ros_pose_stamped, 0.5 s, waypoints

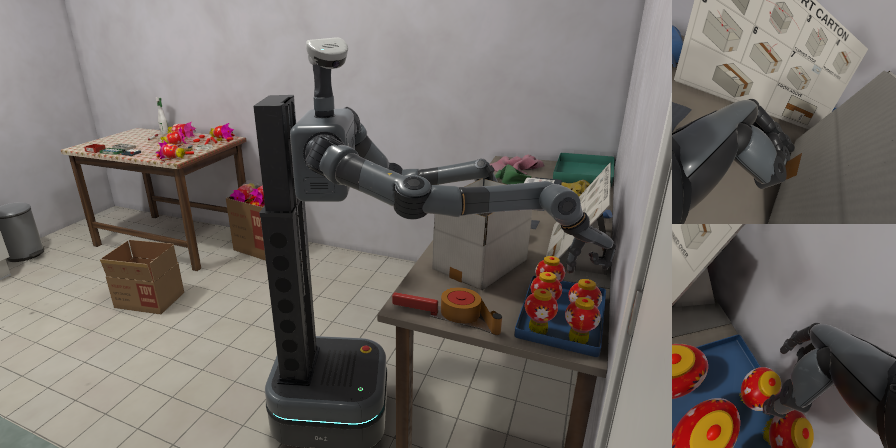R 785 -358 163, 1 1 -100, 99 10 1, 51, tips 17 0 124, 28 92 125, 6 43 75, -13 40 66. L 662 102 95, -21 -88 -43, -97 12 23, 0, tips 23 -44 81, 24 -47 124, 6 -44 75, -13 -41 67. Base. Camera 325 -1570 820, -15 90 -40, 99 14 -5
right_pose: {position: {x: 0.7849, y: -0.3582, z: 0.1634}, orientation: {x: 0.670, y: 0.742, z: 0.007, w: 0.000}}
right_gripper: {position: 0.0506}
right_thumb: {thumb_x: 0.0167, thumb_y: 0.0004, thumb_z: 0.1237}
right_index: {index_x: 0.0277, index_y: 0.0915, index_z: 0.1247}
right_middle: {middle_x: 0.0056, middle_y: 0.0435, middle_z: 0.0746}
right_ring: {ring_x: -0.0131, ring_y: 0.0403, ring_z: 0.0665}
left_pose: {position: {x: 0.6618, y: 0.1024, z: 0.0946}, orientation: {x: 0.606, y: -0.591, z: 0.272, w: 0.458}}
left_gripper: {position: 0.0000}
left_thumb: {thumb_x: 0.0235, thumb_y: -0.0438, thumb_z: 0.0805}
left_index: {index_x: 0.0235, index_y: -0.0474, index_z: 0.1239}
left_middle: {middle_x: 0.0056, middle_y: -0.0437, middle_z: 0.0752}
left_ring: {ring_x: -0.0131, ring_y: -0.0406, ring_z: 0.0666}
base: {forward: 0.0000, left: 0.0000, turn_left: 0.000}

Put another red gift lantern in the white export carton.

right_pose: {position: {x: 0.7860, y: -0.3632, z: 0.1428}, orientation: {x: 0.670, y: 0.743, z: 0.007, w: 0.003}}
right_gripper: {position: 0.0450}
right_thumb: {thumb_x: 0.0167, thumb_y: 0.0054, thumb_z: 0.1237}
right_index: {index_x: 0.0272, index_y: 0.0845, index_z: 0.1247}
right_middle: {middle_x: 0.0056, middle_y: 0.0435, middle_z: 0.0745}
right_ring: {ring_x: -0.0133, ring_y: 0.0402, ring_z: 0.0662}
left_pose: {position: {x: 0.6615, y: 0.1024, z: 0.0950}, orientation: {x: 0.606, y: -0.591, z: 0.272, w: 0.458}}
left_thumb: {thumb_x: 0.0236, thumb_y: -0.0443, thumb_z: 0.0801}
left_index: {index_x: 0.0238, index_y: -0.0459, index_z: 0.1239}
left_middle: {middle_x: 0.0056, middle_y: -0.0435, middle_z: 0.0754}
left_ring: {ring_x: -0.0130, ring_y: -0.0403, ring_z: 0.0672}
